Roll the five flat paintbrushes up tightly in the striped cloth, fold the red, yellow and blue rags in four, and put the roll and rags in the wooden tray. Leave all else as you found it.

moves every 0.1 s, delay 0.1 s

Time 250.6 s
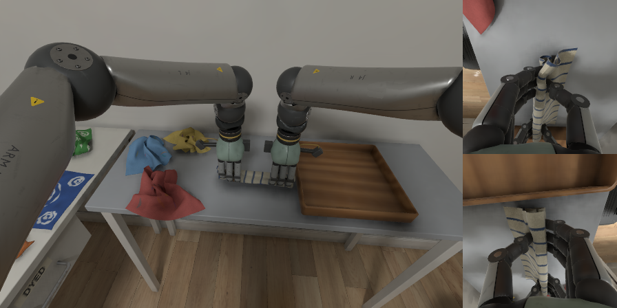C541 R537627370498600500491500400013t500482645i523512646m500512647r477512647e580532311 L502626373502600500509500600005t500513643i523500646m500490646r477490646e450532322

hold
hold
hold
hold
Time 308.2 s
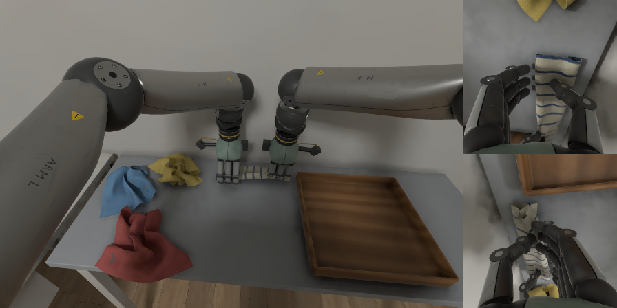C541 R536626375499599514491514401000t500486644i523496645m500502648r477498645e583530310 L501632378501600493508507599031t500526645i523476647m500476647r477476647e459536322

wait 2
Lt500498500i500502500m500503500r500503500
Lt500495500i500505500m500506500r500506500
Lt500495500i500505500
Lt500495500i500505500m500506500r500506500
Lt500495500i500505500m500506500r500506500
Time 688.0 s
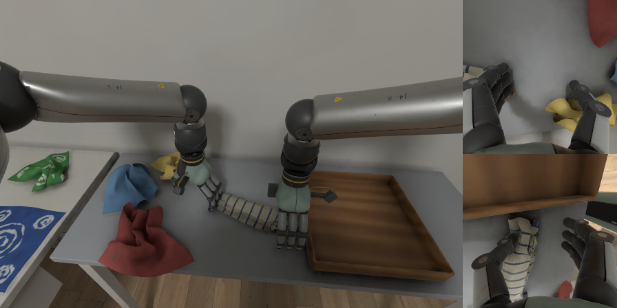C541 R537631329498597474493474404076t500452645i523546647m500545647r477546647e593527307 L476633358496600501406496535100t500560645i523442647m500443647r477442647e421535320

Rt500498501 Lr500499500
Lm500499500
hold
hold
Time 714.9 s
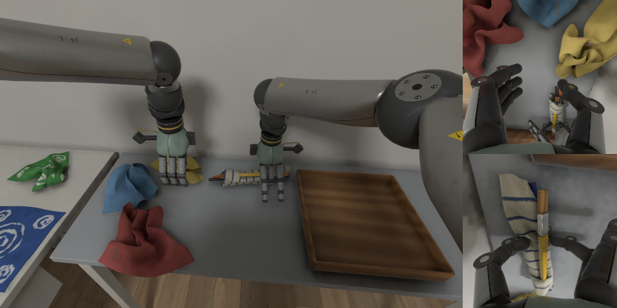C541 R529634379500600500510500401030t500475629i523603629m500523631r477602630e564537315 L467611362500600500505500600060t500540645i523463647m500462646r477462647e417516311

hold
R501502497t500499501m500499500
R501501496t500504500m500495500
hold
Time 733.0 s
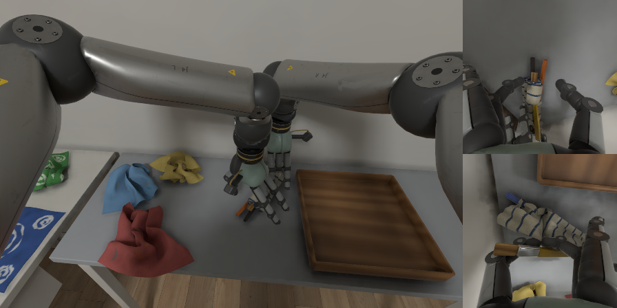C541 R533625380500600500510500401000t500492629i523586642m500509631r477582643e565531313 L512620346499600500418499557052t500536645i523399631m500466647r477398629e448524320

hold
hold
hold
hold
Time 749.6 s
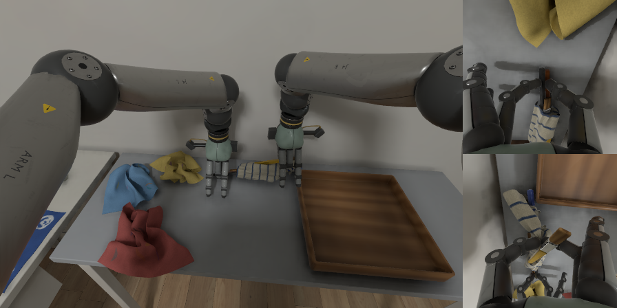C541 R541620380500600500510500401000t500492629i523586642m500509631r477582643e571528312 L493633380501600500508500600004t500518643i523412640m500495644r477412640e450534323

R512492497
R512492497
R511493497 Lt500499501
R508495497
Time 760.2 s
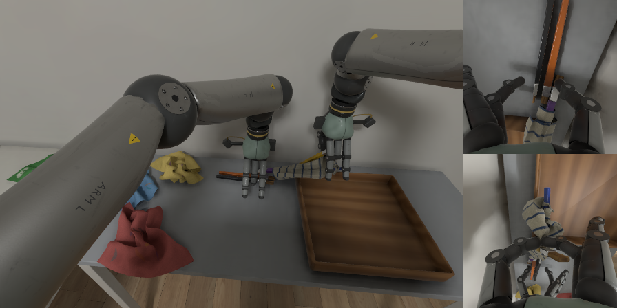C541 R569610377500600500510500401000t500492629i523586642m500509631r477582643e589520304 L520630377500600495508505600050t500535645i523397629m500467647r477399630e478540317

hold
L498501498
hold
L499500498
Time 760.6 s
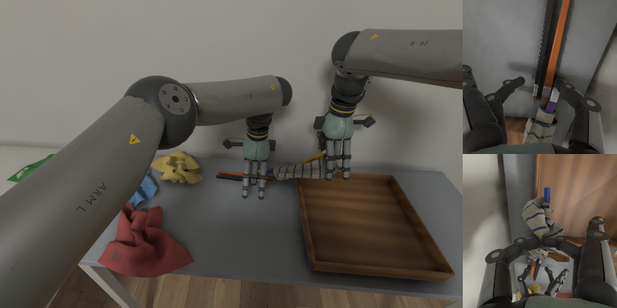C541 R569610377500600500510500401000t500492629i523586642m500509631r477582643e589520304 L520630377500600495508505600050t500535645i523397629m500467647r477399630e478540318

L499500498
hold
L498500498
hold
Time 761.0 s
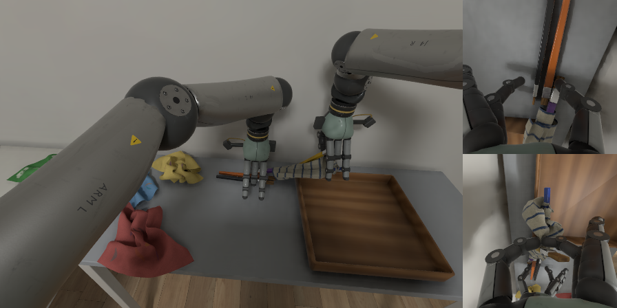C541 R569610377500600500510500401000t500492629i523586642m500509631r477582643e589520304 L520631377500600495508505600050t500535645i523397629m500467647r477399630e478541318

hold
hold
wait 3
L499500498
L499502498
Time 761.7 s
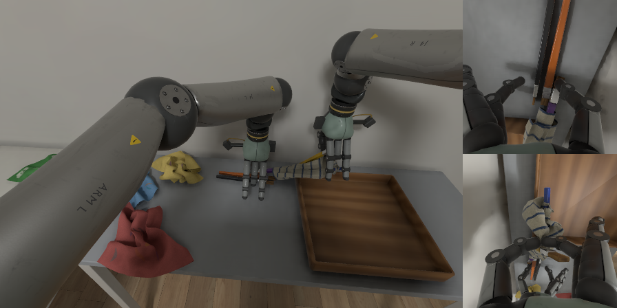C541 R569610377500600500510500401000t500492629i523586642m500509631r477582643e589520304 L520631377500600495508505600050t500535645i523397629m500467647r477399630e478541318

L499503498
L500503498
hold
L499501497t500501500
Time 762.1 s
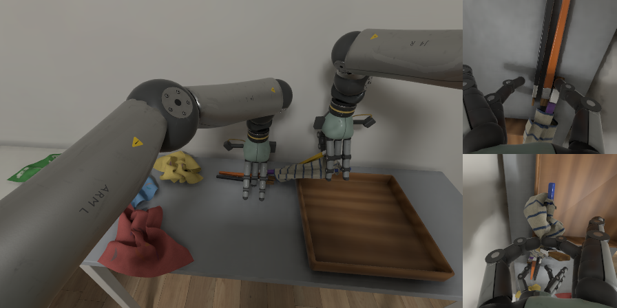C541 R569610377500600500510500401000t500492629i523586642m500509631r477582643e589520304 L520632377500600495507505600049t500534645i523397629m500467647r477399630e479541318

hold
hold
hold
L499500497
hold
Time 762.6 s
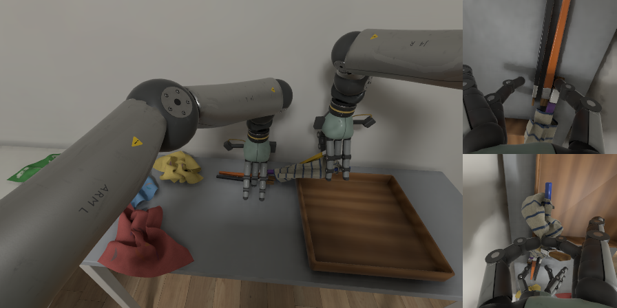C541 R569610377500600500510500401000t500492629i523586642m500509631r477582643e589520304 L520632377500600495507505600049t500534645i523397629m500467647r477399630e478541318

Lt500501500
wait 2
Lt500501500
hold
Lt500501500
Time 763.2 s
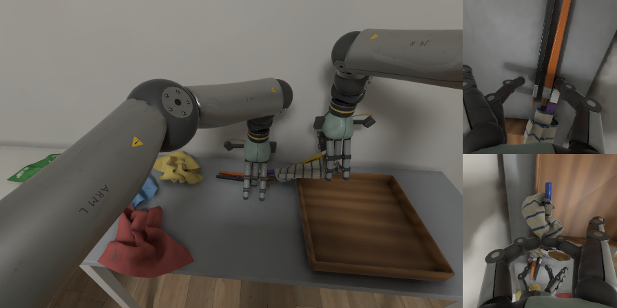C541 R569610377500600500510500401000t500492629i523586642m500509631r477582643e589520304 L520632377500600495508505600050t500535645i523397629m500467647r477399630e479541318

L498500498
L497500498
L495500499
L492500499
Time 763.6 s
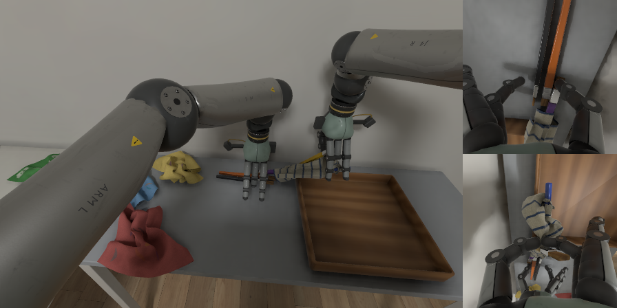C541 R569610377500600500510500401000t500492629i523586642m500509631r477582643e589520304 L520632377500600495508505600050t500535645i523397629m500467647r477399630e478541318

L489500500
L486500500
L485500501t500499500
L485500501
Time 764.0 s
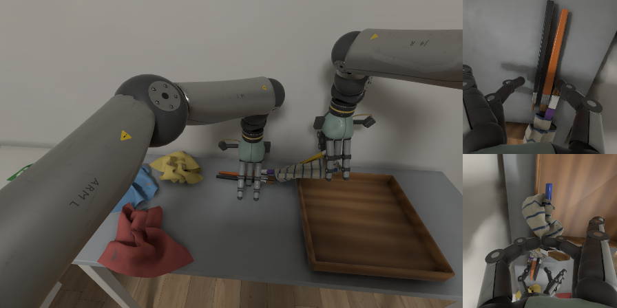C541 R569610377500600500510500401000t500492629i523586642m500509631r477582643e589520304 L516632377500600495508505600050t500535645i523397629m500467647r477399630e475540319

L486500501
L485500500
L485500501
L485500501
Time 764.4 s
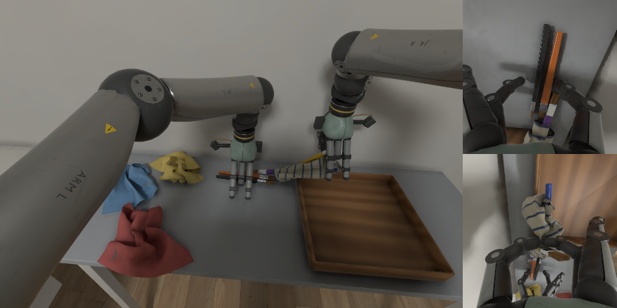C541 R569610377500600500510500401000t500492629i523586642m500509631r477582643e589520304 L510633378500600495508505600050t500535645i523397629m500467647r477399630e469539320

L485500501
L485500501
L486501501
L486501500
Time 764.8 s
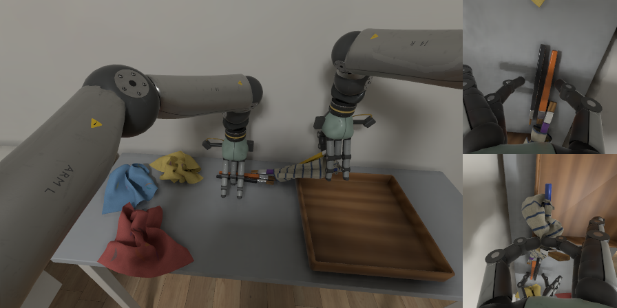C541 R569610377500600500510500401000t500492629i523586642m500509631r477582643e590520304 L504633380500600495508505600050t500535645i523397629m500467647r477399630e464538322

L486501500
L486500501
L485500501
L485501501
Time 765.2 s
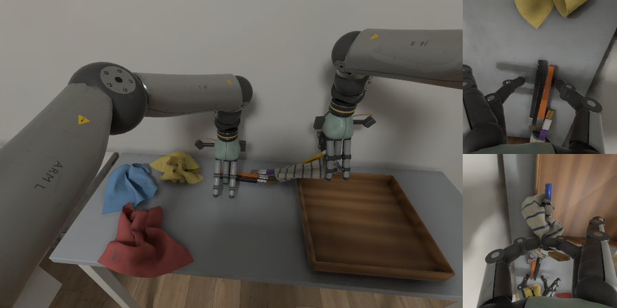C541 R569610377500600500510500401000t500492629i523586642m500509631r477582643e590520304 L498634380500600495508505600050t500535645i523397629m500467647r477399630e459538322

L486501501
L488501500
L488501500t500501500
L491501500
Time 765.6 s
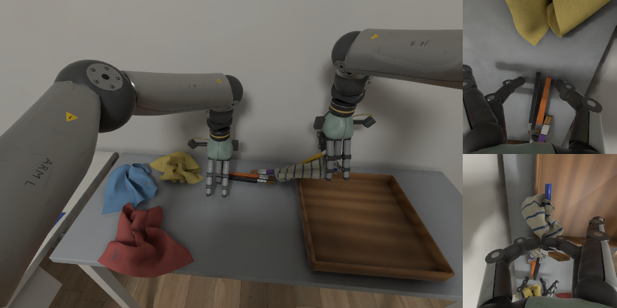C541 R569610377500600500510500401000t500492629i523587642m500509631r477582643e590520304 L493634382500600495508505600049t500534645i523397629m500467647r477399630e455537323

L494500499t500501501
L496500499
hold
hold
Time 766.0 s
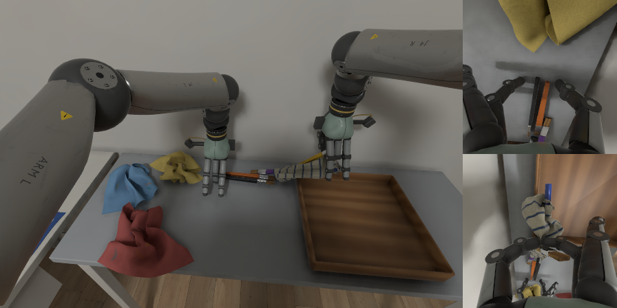C541 R569610377500600500510500401000t500492629i523587642m500509631r477582643e590520304 L491634382500600495508505600049t500534645i523397629m500467647r477399630e453537323

L499498498t500499500m500502499r500499499
L499494498501500500500t500495500m500506500
L499486498502500500500
L501480498503500500500t500495500m500505500
L510481499503500500500t500496499i500501501m500505499
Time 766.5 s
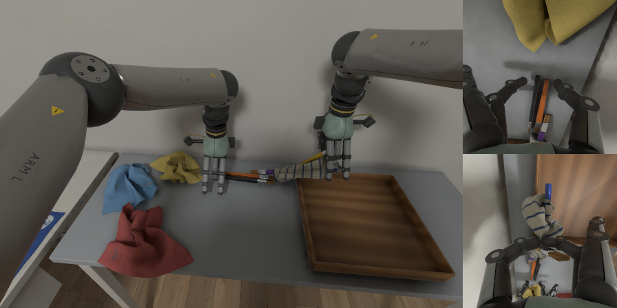C541 R569610376500600500510500401000t500492629i523587642m500509631r477582643e590520304 L491630382500600497508503600041t500531645i523397629m500472647r477399631e452535323

L519486501t500498500i500499500m500502500
L526491502t500498499i500500501m500503499
L528494502t500499500i500501500m500499500r500497497
L528494501i500501500m500499500
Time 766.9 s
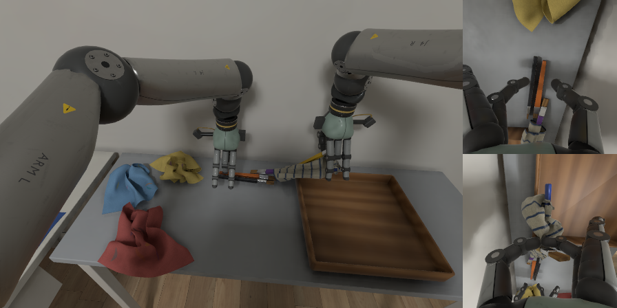C541 R569610377500600500510500401000t500492629i523587642m500509631r477582643e590520304 L500625383500600499508501600035t500528645i523398630m500475646r477399631e458532321

L528494501501500500500i500499499
L527496501
L528498501
L528500500
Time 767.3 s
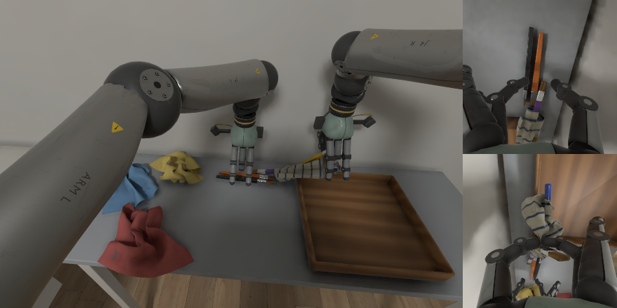C541 R569609377500600500510500401000t500492629i523587642m500509631r477582643e590520304 L513623384500600499508501600036t500528645i523397629m500474646r477399631e473536319

L528501498
L525503495e529522489
L513502496501500499500e515516493
L502501497
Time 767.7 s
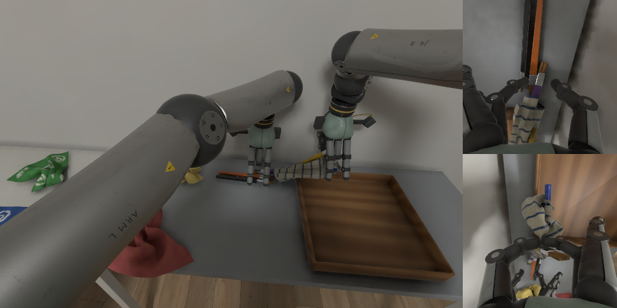C541 R569609377500600500510500401000t500492629i523587642m500509631r477582643e589520304 L524624384500600499508501600036t500528645i523397629m500474646r477399631e488544313

hold
hold
hold
hold
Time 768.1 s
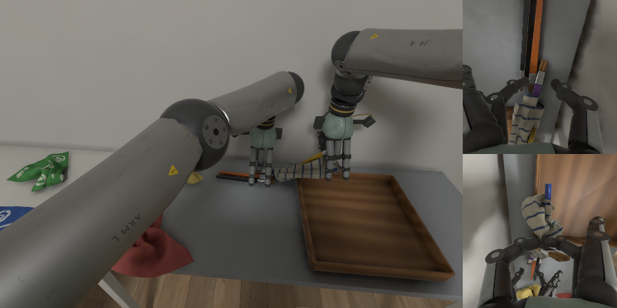C541 R569609377500600500510500401000t500492629i523587641m500509631r477582643e589520304 L524624384500600500508500600036t500528645i523397629m500474646r477399631e489546313

hold
L497499497
L497499496
hold
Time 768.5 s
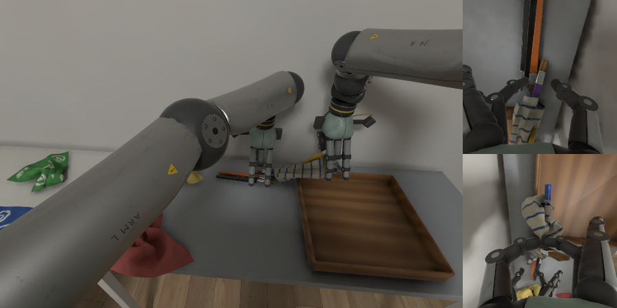C541 R569609377500600500510500401000t500492629i523587641m500509631r477582643e589520304 L524624384500600500508500600036t500528645i523397629m500474646r477399631e489546313

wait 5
Lt500497500m500503500r500498498
Lt500495500m500504500
Lm500504500
Lt500496500m500504500
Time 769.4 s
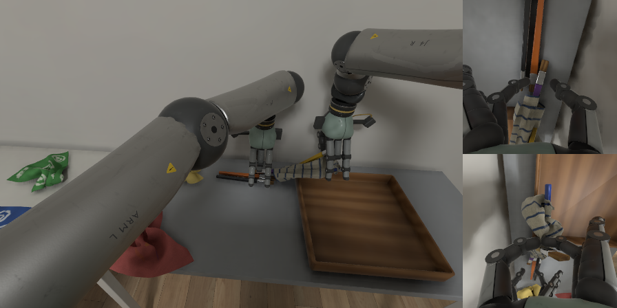C541 R569609377500600500510500401000t500492629i523587641m500509631r477582643e589520304 L524624384500600500508500600030t500525645i523397629m500477646r477400631e489546313

Lt500496500m500504500
Lt500496500m500504500
Lt500496500m500504500
Lt500496500m500504500
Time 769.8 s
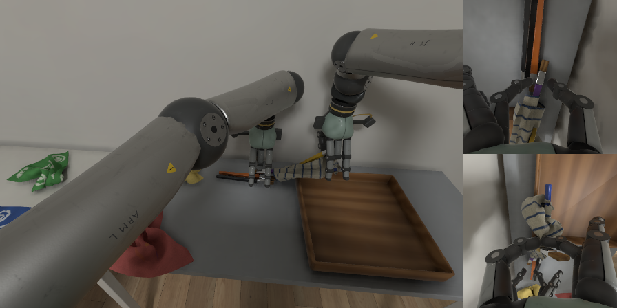C541 R569609377500600500510500401000t500492629i523587641m500509631r477582643e589520304 L524624384500600500508500600021t500520645i523397629m500481646r477400631e489546313

Lt500496500m500504500
Lt500496500m500504500
Lt500496500m500504500
Lt500496500m500504500
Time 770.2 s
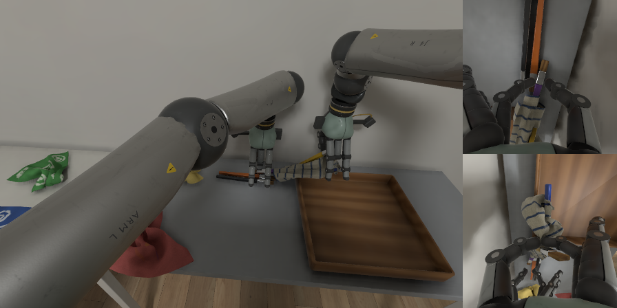C541 R569609377500600500510500401000t500492629i523587641m500509631r477582643e589520304 L524624384500600500508500600012t500516645i523397629m500486646r477400631e489546313

Lt500496500m500504500
Lt500496500m500504500
Lt500496500m500504500
Lt500496500m500505500
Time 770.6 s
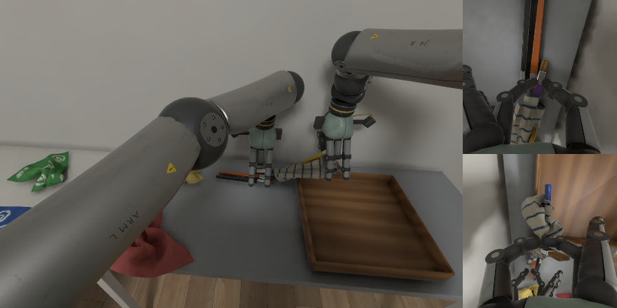C541 R569609377500600500510500401000t500492629i523587641m500509631r477582643e589520304 L524624384500600500508500600003t500512645i523397629m500490646r477400631e489546313

Lt500496500m500505500
Lt500496500
Lt500498499i500501501m500504498r500498498
Lt500496498i500504503m500506497r500500499
Li500505504r500502501
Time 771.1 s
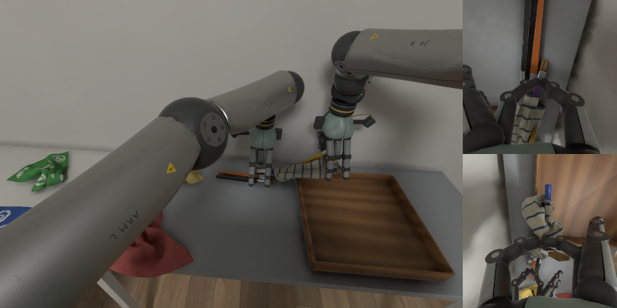C541 R569609377500600500510500401000t500492629i523587641m500509631r477582643e589520304 L524624384500600500508500600000t500509645i523398629m500494647r477400632e489546313

Li500505504r500502501
Lt500497499i500504503
Li500504503r500498499
Li500504503
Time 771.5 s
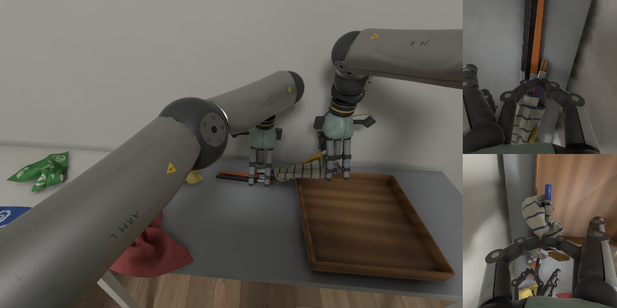C541 R569609377500600500510500401000t500492629i523587641m500509631r477582643e589520304 L524624384500600500508500600000t500508644i523403633m500494646r477407637e489546313

hold
Li500503502r500499499
Li500503502m500505498
Lr500501501
Lr500502502
